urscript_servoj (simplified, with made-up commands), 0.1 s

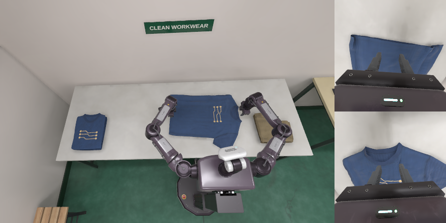R joints 86 46 -89 70 -82 -4 24, 589 -324 143, 9 0 -100, -100 1 -9, 46. L joints 97 42 -108 74 -73 6 32, 592 295 143, 10 0 -100, 100 0 10, 46. Torso joints 758. Base. Camera -72 276 1554, 44 3 -90, -1 -100 -4
right: servoj([1.4964, 0.7987, -1.5478, 1.2155, -1.4390, -0.0762, 0.4219])
right: rq_move(149)
left: servoj([1.6932, 0.7377, -1.8906, 1.2942, -1.2806, 0.0980, 0.5652])
left: rq_move(148)
set_torso([0.758])
set_base([0.000, 0.000, 0.0000])

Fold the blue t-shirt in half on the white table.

right: servoj([1.4958, 0.7900, -1.5504, 1.1998, -1.4373, -0.0739, 0.4153])
left: servoj([1.6903, 0.7294, -1.8926, 1.2799, -1.2791, 0.1021, 0.5602])
set_base([-0.045, -0.002, -0.0003])
